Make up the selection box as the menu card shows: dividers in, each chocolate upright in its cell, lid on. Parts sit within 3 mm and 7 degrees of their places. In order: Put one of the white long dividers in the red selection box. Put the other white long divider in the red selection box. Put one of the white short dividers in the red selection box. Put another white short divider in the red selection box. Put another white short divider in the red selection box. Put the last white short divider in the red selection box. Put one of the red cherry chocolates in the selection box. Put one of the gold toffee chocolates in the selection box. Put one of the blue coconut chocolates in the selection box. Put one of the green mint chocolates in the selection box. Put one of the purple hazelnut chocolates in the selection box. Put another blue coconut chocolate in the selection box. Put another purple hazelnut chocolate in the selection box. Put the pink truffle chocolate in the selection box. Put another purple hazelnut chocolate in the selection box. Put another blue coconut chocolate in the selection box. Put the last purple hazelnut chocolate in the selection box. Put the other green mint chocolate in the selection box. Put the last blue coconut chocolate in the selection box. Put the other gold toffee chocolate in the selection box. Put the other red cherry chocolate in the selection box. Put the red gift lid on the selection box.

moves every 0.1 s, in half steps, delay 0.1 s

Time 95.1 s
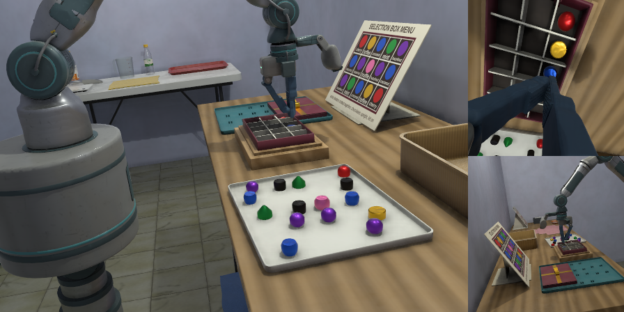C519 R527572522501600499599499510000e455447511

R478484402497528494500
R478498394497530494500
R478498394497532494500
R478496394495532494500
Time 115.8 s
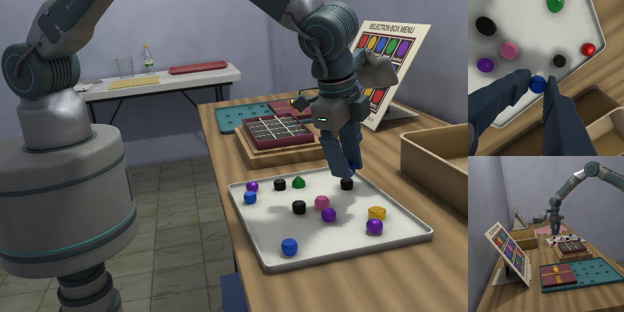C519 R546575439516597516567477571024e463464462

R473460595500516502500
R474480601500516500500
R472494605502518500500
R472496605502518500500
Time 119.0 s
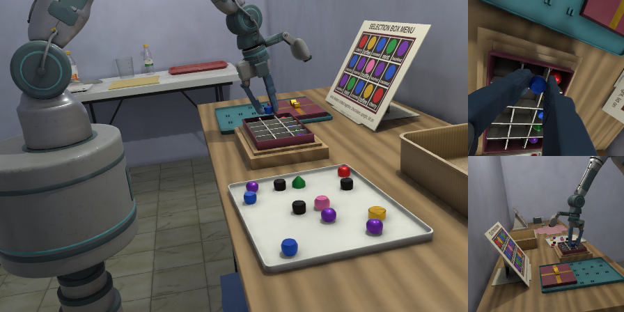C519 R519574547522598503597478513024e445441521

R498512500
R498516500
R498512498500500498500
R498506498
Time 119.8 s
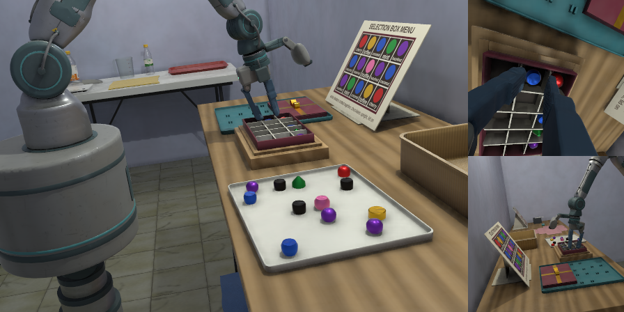C519 R519578547522597503596477513028e447442522

hold
R498498498
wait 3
R498472498
R499450490
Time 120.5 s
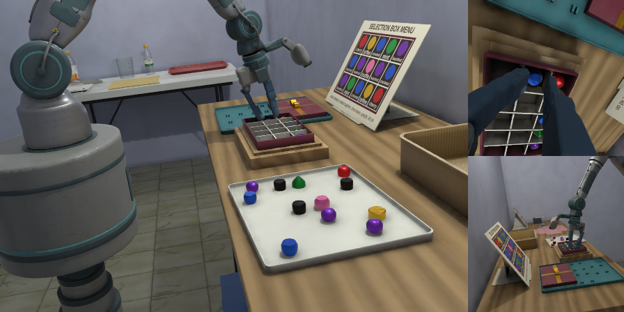C519 R519578547522597503597477513027e447442522

R503446453
R510464417500500500505
R514480392
R515492386
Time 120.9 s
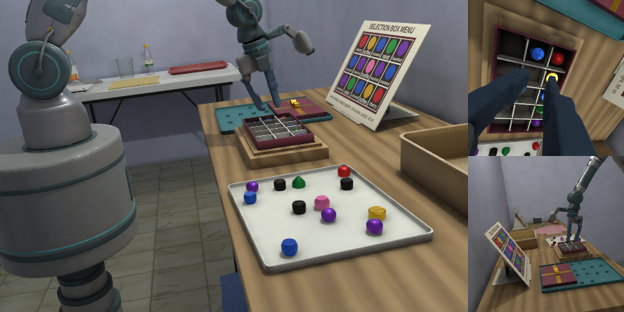C519 R521569536523597503596477513030e442438516

R513498384
R513498382498500500500
R513498382
R513498384
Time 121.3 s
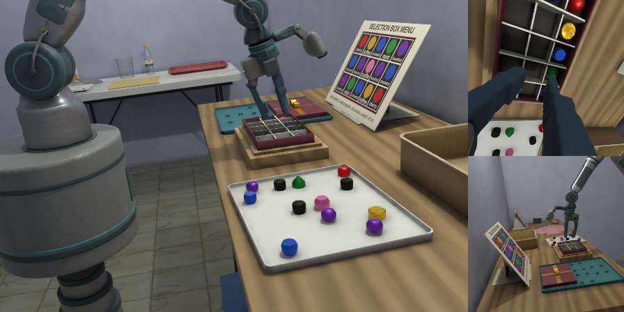C519 R524569511522597504596477514032e443437505

R513498384
R513498384
R513496384
R513496386
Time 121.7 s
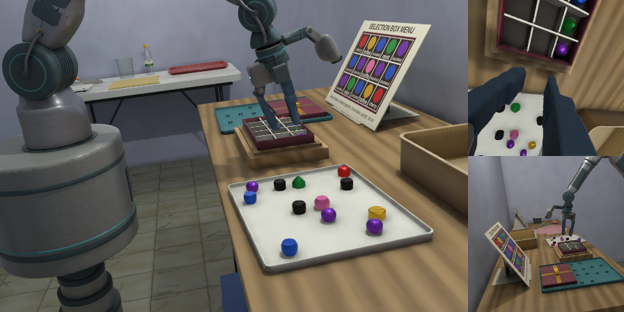C519 R526569487522597504597478514032e445438493

R513496386
R511498386
R511498384
R511498384
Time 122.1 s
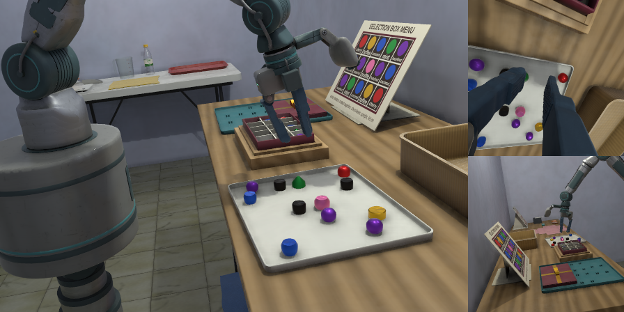C519 R530569460522597504597478514032e448442479

R513496384
R513496386
R513500386
R511508390498500498500
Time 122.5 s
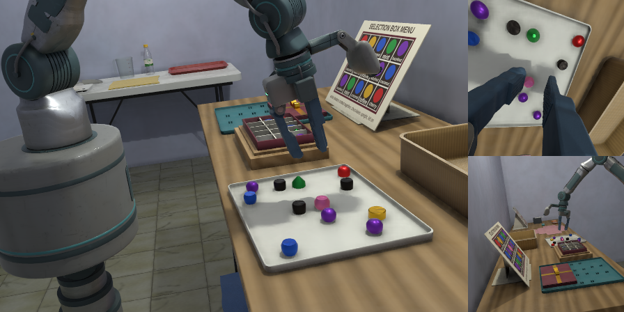C519 R532569439522597504597478513032e449446470

R509534403
R509558423
R503566453
R500554480
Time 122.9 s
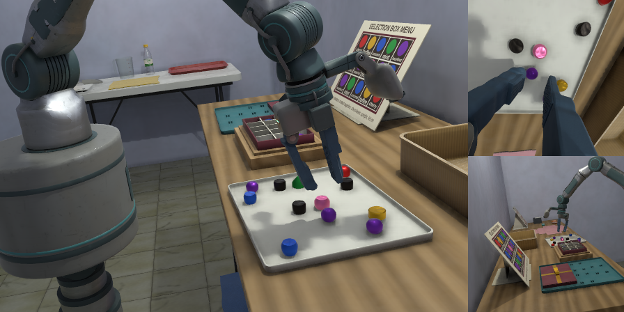C519 R534578420522597504597478514032e454456458

R498528498
R498508502
hold
hold
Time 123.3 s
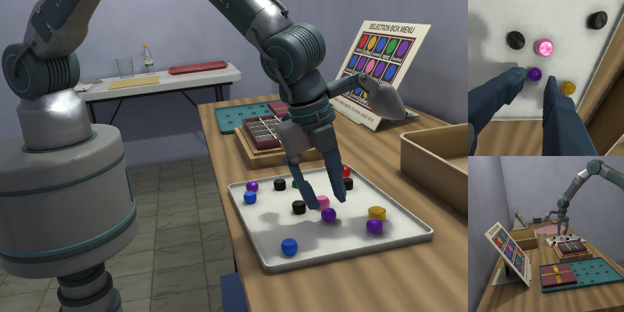C519 R535583419523597503596477514032e456460456

hold
hold
R496496502
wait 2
R498496502
hold
R498500502
R498516502
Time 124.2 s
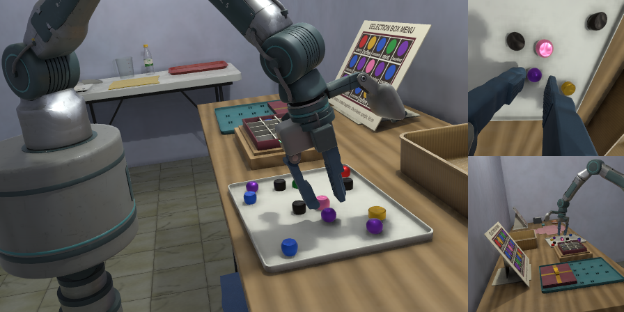C519 R535583419523597503596477514032e456460456

R498532502
R496536500
R496526500
hold
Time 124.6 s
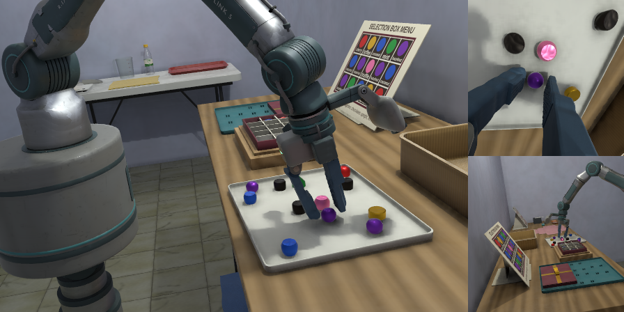C519 R535589419522597503596477514032e458463455

hold
R498496500
R498498500500500500489
hold
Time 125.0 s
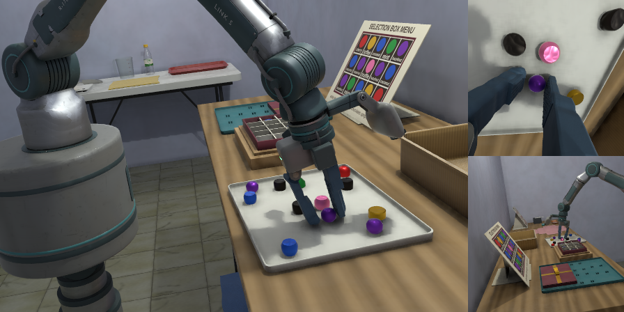C519 R534591419522597503596477514032e459464454

hold
hold
hold
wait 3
R498474500
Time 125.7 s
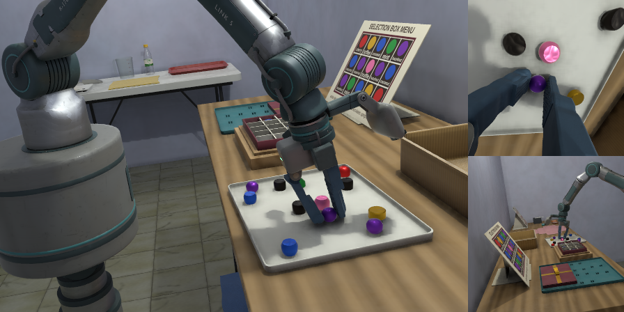C519 R534591419522597503596477514025e459464454

R496448504
R496420517
R493408533
R490416559
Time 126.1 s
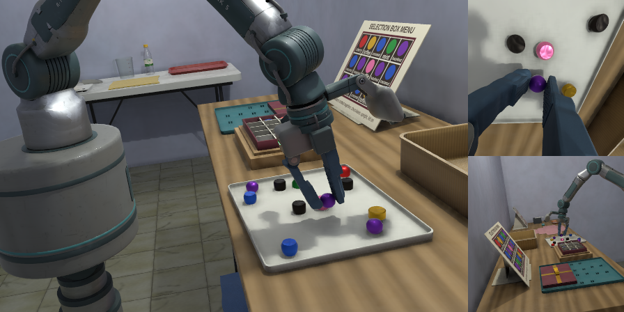C519 R534582420523597503596477514025e456459457

R486438582
R485466598
R484484606
R485494610
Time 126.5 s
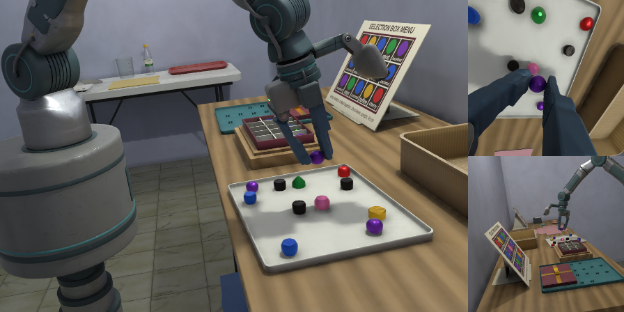C519 R532569436523597503596477514025e450448467

R483496610
R483498610
R483498610
R485496610
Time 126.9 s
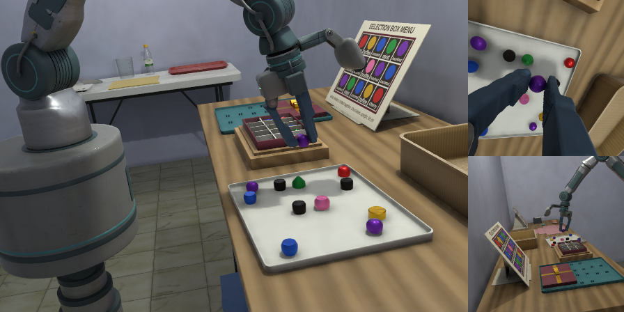C519 R529569461523597502596477514025e447441482

R485496610
R483498610
R483498610
R482498608
